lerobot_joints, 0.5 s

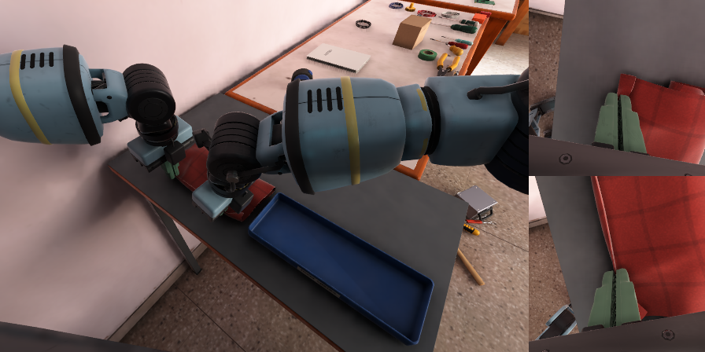R joints 130 -1 -108 92 -93 56 35, 462 135 26, 14 28 -95, 87 -50 -1, 2. L joints 128 45 -107 101 84 -82 -63, 540 269 26, 7 15 -99, 86 -50 -1, 2. Torso joints 340. Base. Head 8 50. Camera 212 11 441, 64 9 -77, 14 -99 0
{"right_j1.pos": 129.6, "right_j2.pos": -1.2, "right_j3.pos": -107.5, "right_j4.pos": 91.9, "right_j5.pos": -92.5, "right_j6.pos": 56.5, "right_j7.pos": 35.2, "right_grip.pos": 2, "left_j1.pos": 128.1, "left_j2.pos": 45.3, "left_j3.pos": -106.5, "left_j4.pos": 101.4, "left_j5.pos": 83.8, "left_j6.pos": -82.0, "left_j7.pos": -63.5, "left_grip.pos": 2, "t1.pos": 340.2, "forward.pos": 0.0, "left.pos": 0.0, "turn_left.pos": 0.0, "pan.pos": 8.2, "tilt.pos": 50.1}

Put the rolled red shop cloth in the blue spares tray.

{"right_j1.pos": 129.4, "right_j2.pos": -2.7, "right_j3.pos": -107.6, "right_j4.pos": 92.4, "right_j5.pos": -92.6, "right_j6.pos": 57.2, "right_j7.pos": 37.3, "right_grip.pos": 24, "left_j1.pos": 128.0, "left_j2.pos": 47.8, "left_j3.pos": -106.9, "left_j4.pos": 104.8, "left_j5.pos": 82.4, "left_j6.pos": -82.1, "left_j7.pos": -62.0, "left_grip.pos": 24, "t1.pos": 340.2, "forward.pos": 0.0, "left.pos": 0.0, "turn_left.pos": 0.0, "pan.pos": 8.2, "tilt.pos": 50.1}
